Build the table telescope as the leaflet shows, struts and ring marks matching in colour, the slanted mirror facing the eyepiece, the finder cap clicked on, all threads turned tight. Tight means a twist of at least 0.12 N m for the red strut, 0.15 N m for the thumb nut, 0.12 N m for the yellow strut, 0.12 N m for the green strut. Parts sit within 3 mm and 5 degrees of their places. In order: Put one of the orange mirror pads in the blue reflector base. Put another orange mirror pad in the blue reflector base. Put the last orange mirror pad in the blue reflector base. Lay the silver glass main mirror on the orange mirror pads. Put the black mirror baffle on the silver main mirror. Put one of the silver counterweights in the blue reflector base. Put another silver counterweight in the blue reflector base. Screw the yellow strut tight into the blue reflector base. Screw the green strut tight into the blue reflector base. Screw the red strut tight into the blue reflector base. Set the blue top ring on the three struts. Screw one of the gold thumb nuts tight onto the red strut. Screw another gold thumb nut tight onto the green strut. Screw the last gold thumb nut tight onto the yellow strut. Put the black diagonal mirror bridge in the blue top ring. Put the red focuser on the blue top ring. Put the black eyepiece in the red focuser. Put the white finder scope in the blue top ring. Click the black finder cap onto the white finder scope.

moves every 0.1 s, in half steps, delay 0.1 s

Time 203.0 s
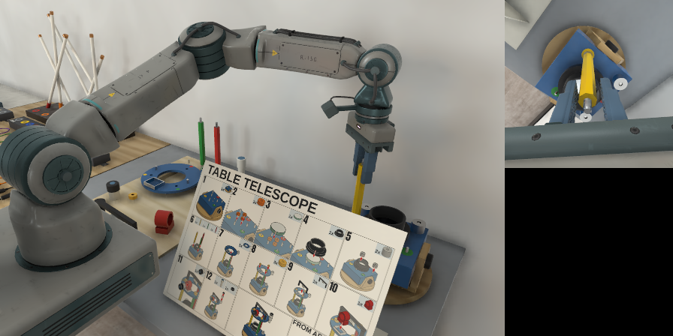C527 R558598426500600500467500594027e474538455

R500500500500376503500e499478486
R500498500502376501500
R500500500500376500500e498474485
R500500500500376500500
R498500499500378500500e499474483
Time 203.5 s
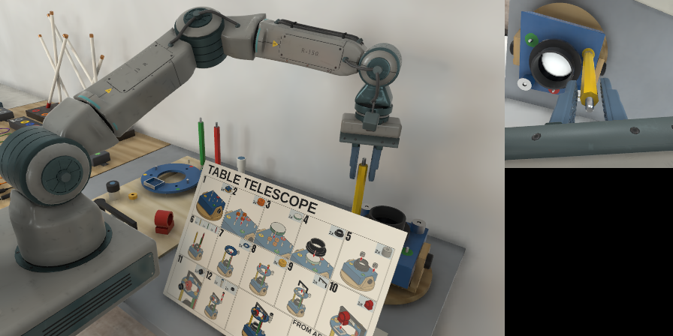C527 R558598426500600500401500511027e474531451

R500498497502378501500
R500500500500376500500
R500500500500376500500e497474479
R500500500500376500500
R500500500500376500500
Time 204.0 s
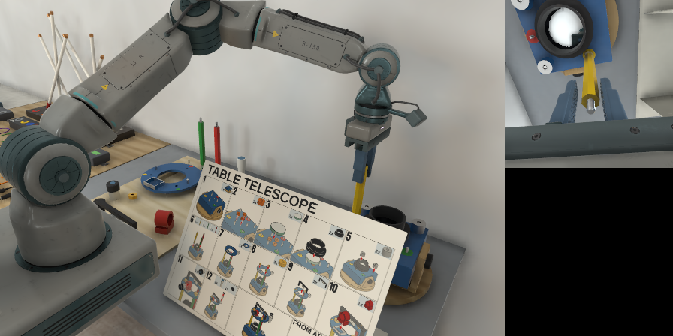C527 R558598426500600499447500415027e473524445

R500498500500376500500e500472473
R498498499500378500500
R500500500500378500500
R500500500500376500500e501478472
R500500500502376501500
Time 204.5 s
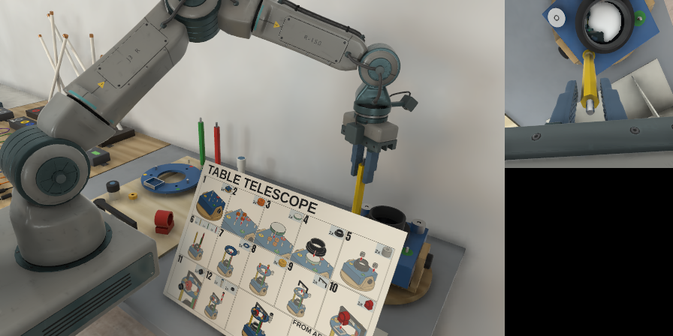C527 R558598426501600500553499415027e473516438

R500500500500376500500
R500500500500378500500e504482469
R498500499500378500500
R499500502500376500500
R500498500500376500500e505486467
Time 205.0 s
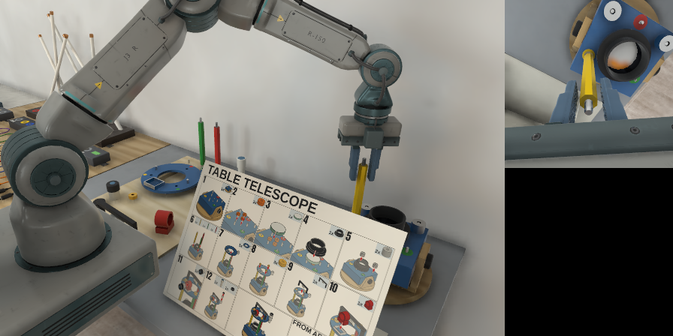C527 R558598426501600500599499511027e474512429

R501498498500376500500
R500500500502378501500
R500500500502386501500e505492473
R500500500500426500500
hold
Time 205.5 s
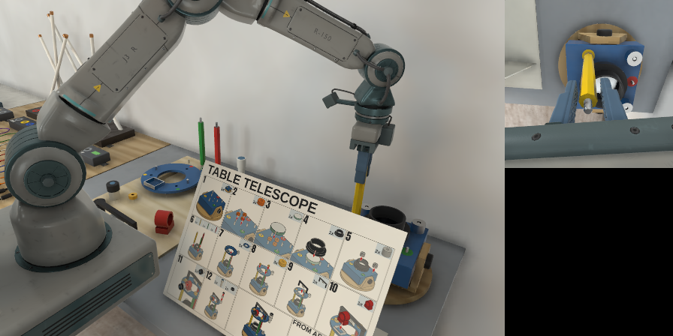C527 R558597425500600501535499594027e475508420

R499500502500496500500
hold
R500500500500508500482
R500500500500550500500
R502502501500596500500
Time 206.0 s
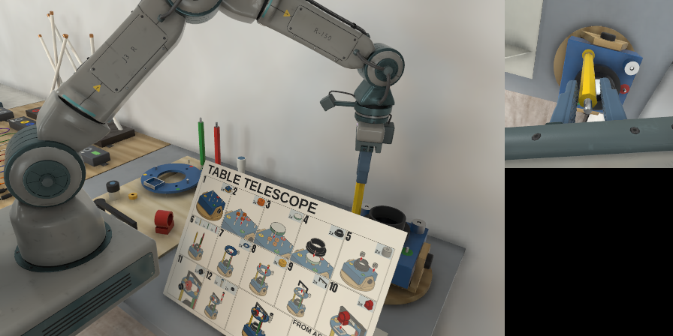C527 R558597426500600500525500597018e475508420

R502502501498620499500
R502502501498624499500e493514539
R502500501498624499500
R500500500497622500500
R500500500497622500500e497520537
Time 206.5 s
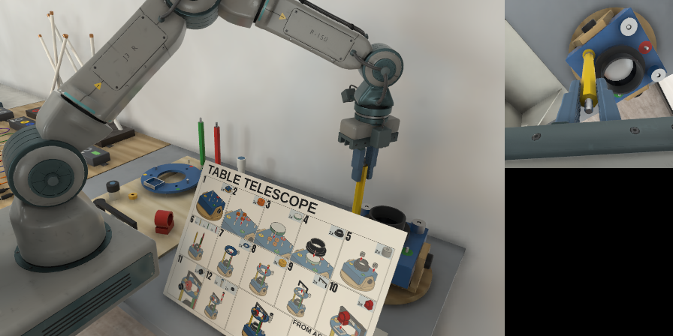C527 R558597425501600500595499532018e474511428

R500500500497624500500
R500500500497624500500
R500500500497624500500e500526537
R500500500497624500500
R500500500497624500500
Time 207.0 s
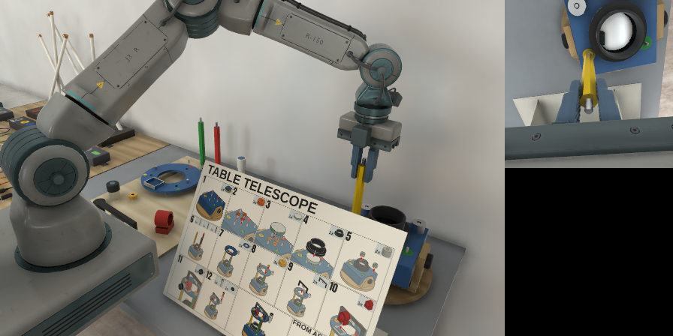C527 R557598425500600500570500428018e473516436

R500500500497624500500e503530532
R500500500497622500500
R500500500497622500500
R500500500499624502500e503532527
R500500500499624502500
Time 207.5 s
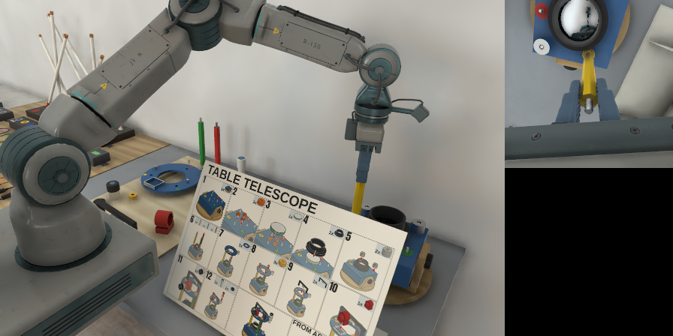C527 R557598426500600500466500406018e473522444

R500500500497624500500
R500500500499624502500e504532522
R500500500499624502500
R500500500497622503500
R500500500499622502500e505532518
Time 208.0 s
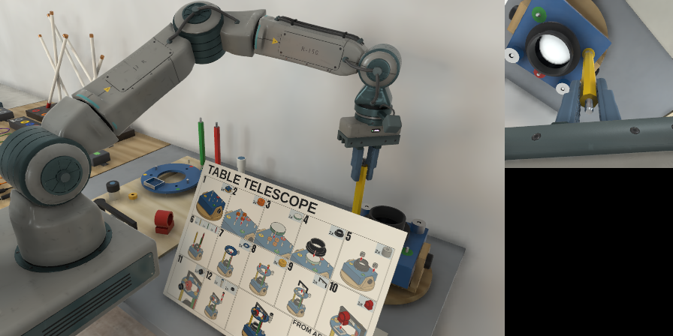C527 R557598426500600501400500490018e474530450

R500500500499624502500
R500500500499624502500
R500500500499624502500e507530514
R500500500499624502500
R500500500500624503500e506530511
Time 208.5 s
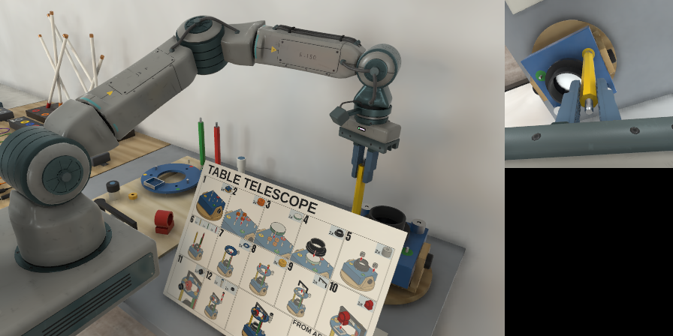C527 R558598426501600501448499585018e474537454

R500500500500614503500
R502500501499574502500
hold
hold
hold
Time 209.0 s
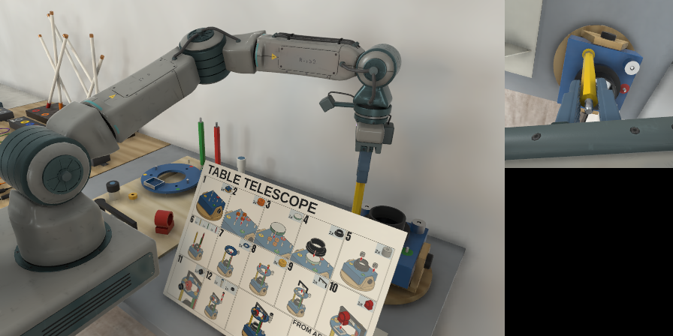C527 R558598425501600500523500597018e475542456

R500500500500500500500
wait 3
R500500500502448501510
R500500500502400501509e499480489
R500500500502378501500
R500500500500376500500e496476489
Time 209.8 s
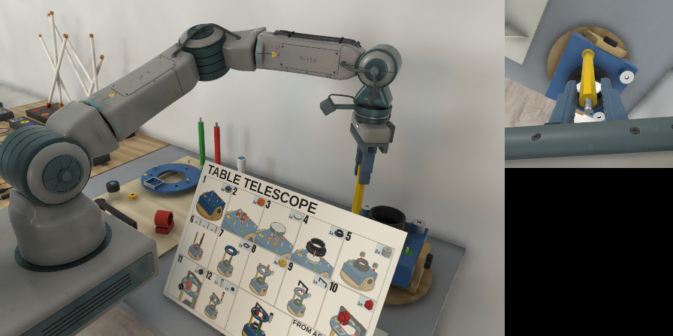C527 R558598426500600501488499599027e475540455

R500498500500376500500
R497500500500378500500e498474487
R498498499500376500500
R498500499500376500500e499476486
R500498500502376501500
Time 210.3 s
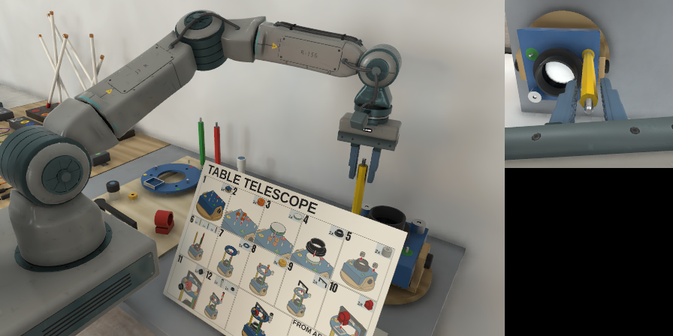C527 R557598426500600500405500533027e474533452

R500500500500376500500
R500500500500378500500e497474482
R498500499500378500500
R500500500500376500500
R501498498500376500500e500474476
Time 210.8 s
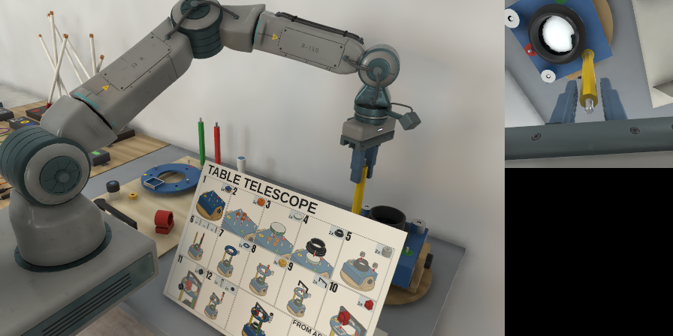C527 R557598426500600499429499429027e473525447

R501498498500376500500
R502500501500376500500
R498500499500378500500e500474473
R498500499500378500500
R499500502500376500500
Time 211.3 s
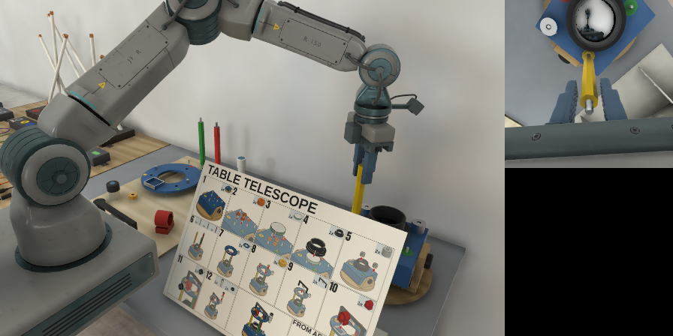C527 R558598425501600499533499406027e473518439

R500500500500376500500e504478469
R501498498500376500500
R500500500499376502500
R500500500500378500500e504484469
R500500500502378501500
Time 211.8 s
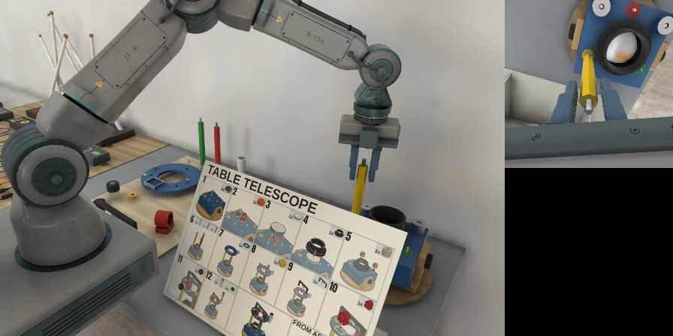C527 R558598425501600500599499489027e474512431

R499500502502376501500
R500498500500376500500
R500498500500378500500e504488471
R500500500502386501500
R500500500503426500500
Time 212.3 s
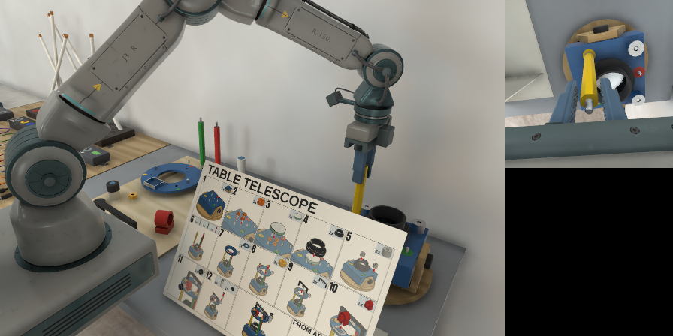C527 R558598425501600500553500585027e475509422

R498500499501472498500
hold
R500500503
R503500500500508500482
R501500498499550502500
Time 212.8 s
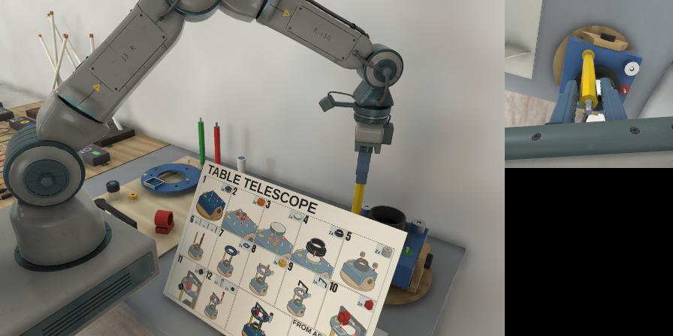C527 R557598426501600501523499597027e475508419

R497500500499596502500e495510530
R497500500499618502500
R499500502499622502500
R500500500499624502500e497516537
R500500500497624500500
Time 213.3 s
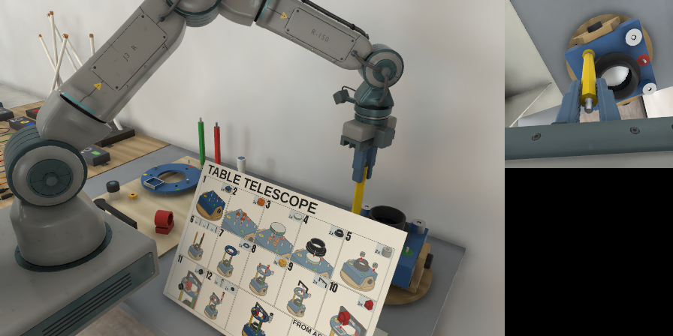C527 R558598425501600501585499552018e475510425

R499500502497624500500
R500500500499624502500e498522536
R500500500499622502500
R500500500497622500500
R500500500499624502500e501528533
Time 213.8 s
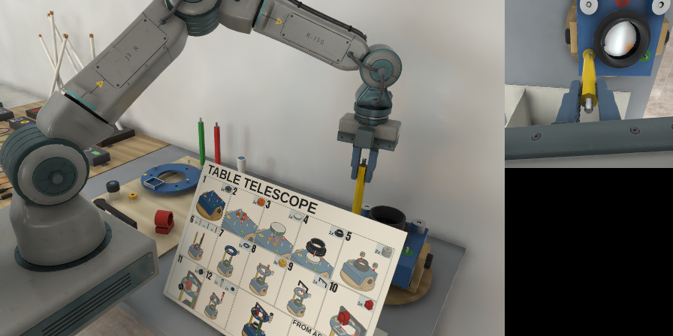C527 R557598425501600500584500446018e473514435

R500500500499624502500
R502500501499624502500
R500500500499624502500e503530530
R500500500499622502500
R500500500499622502500
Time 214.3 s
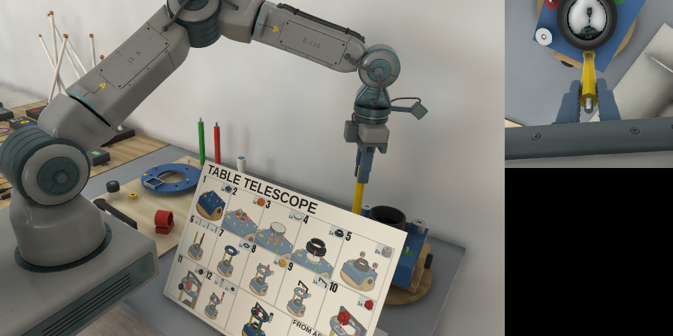C527 R557598426500600500487500401018e473521443

R500500500499624502500e504532525
R500500500499624502500
R500500500499624502500
R500500500499624502500e504532522
R500500500499624502500
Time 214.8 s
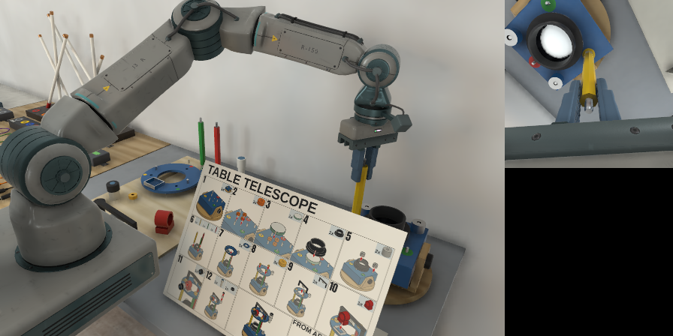C527 R557598426500600501405500468018e473528449

R500500500499624502500
R500500500499622502500e504532517
R500500500499622502500
R500500500499624502500e505532515
R498500499499624502500
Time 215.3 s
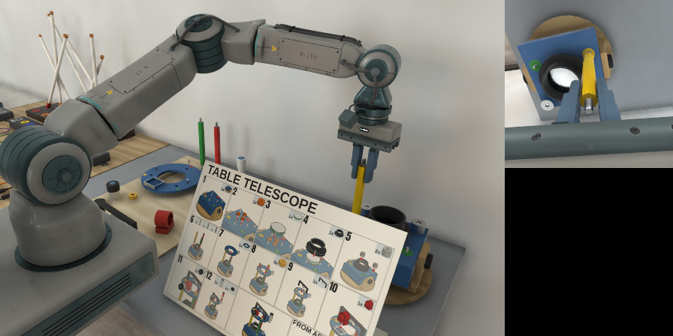C527 R558598426501600501430500571018e474536454

R500500500499624502500e505526510
R499500502499616502500
R499500502499574502500e505522507
hold
hold
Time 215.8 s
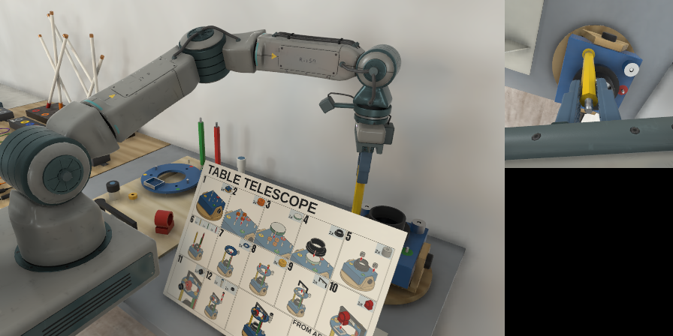C527 R558598425501600500521500598018e475542456

hold
R500500500500452503510
R500500500500404503509
R500500500500380503500e496476489
R498498499500378500500
